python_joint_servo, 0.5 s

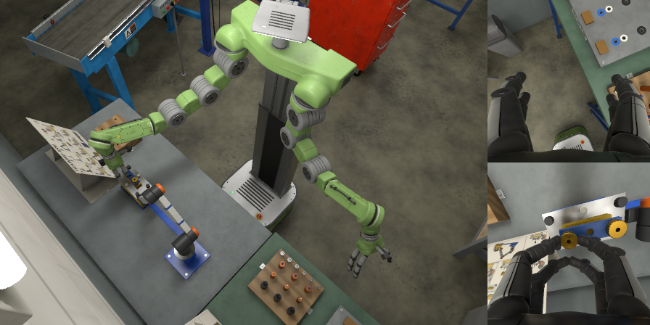R joints 12 53 12 41 129 135 40, 668 -321 191, -3 0 -100, 21 98 -1, 20, tips 19 -17 147, 18 19 147, -18 6 143, -18 -6 143. L joints 70 -7 75 54 37 -113 121, 270 719 261, 17 47 -87, 91 -42 -5, 126, tips 18 74 147, 18 -74 147, -18 -74 147, -18 74 147. Torso joints 757. Base. Camera 845 541 1505, -39 -32 -86, -68 73 4
right.servo_j([0.207, 0.916, 0.205, 0.710, 2.259, 2.354, 0.701])
right.gripper.move(0.020)
right.move_thumb(0.019, -0.017, 0.147)
right.move_index(0.018, 0.019, 0.147)
right.move_middle(-0.018, 0.006, 0.143)
right.move_ring(-0.018, -0.006, 0.143)
left.servo_j([1.227, -0.116, 1.308, 0.941, 0.644, -1.965, 2.115])
left.gripper.move(0.126)
left.move_thumb(0.018, 0.074, 0.147)
left.move_index(0.018, -0.074, 0.147)
left.move_middle(-0.018, -0.074, 0.147)
left.move_ring(-0.018, 0.074, 0.147)
torso.move(0.757)
base.move(0.000, 0.000, 0.000)

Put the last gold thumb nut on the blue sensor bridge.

right.servo_j([0.244, 0.880, 0.138, 0.882, 2.200, 2.473, 1.729])
right.gripper.move(0.005)
right.move_thumb(0.018, 0.001, 0.140)
right.move_index(0.018, -0.005, 0.138)
right.move_middle(-0.018, -0.002, 0.139)
right.move_ring(-0.018, 0.003, 0.138)
left.servo_j([1.226, -0.115, 1.308, 0.940, 0.643, -1.965, 2.116])
